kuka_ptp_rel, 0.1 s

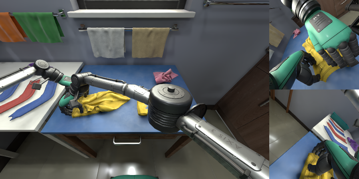R joints 87 -23 -89 43 99 -54 -42, 448 305 781, -1 0 -100, -15 99 1, 40, tips 15 19 124, 21 74 126, 4 74 125, -12 75 122, -27 77 109. L joints 79 59 -74 69 117 -73 -79, 563 326 779, -1 0 -100, -17 99 0, 39, tips 15 -20 125, 21 -74 126, 4 -74 125, -12 -75 122, -28 -77 109. Torso joints 174. Base. Head 0 33. Camera 182 0 1218, 70 0 -71, 0 -100 0

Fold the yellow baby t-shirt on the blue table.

R: PTP_REL {A1 -0.28, A2 -0.20, A3 0.00, A4 -0.46, A5 -0.05, A6 0.08, A7 -0.34}
R: GRIP(39.7)
L: PTP_REL {A1 -0.23, A2 -0.19, A3 0.02, A4 -0.30, A5 -0.01, A6 0.12, A7 -0.25}
